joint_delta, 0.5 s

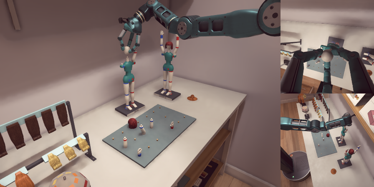R joints 14 73 40 57 -91 109, 730 -28 364, 23 25 -94, -35 -88 -32, 27, tips 0 -21 151, 19 11 151, -19 11 152. Torso joints 677. Base. Camera -10 674 596, 61 -66 -44, -74 -67 -2

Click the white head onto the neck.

R492462572473490508485t500519491i475486484m526485484 B500500500
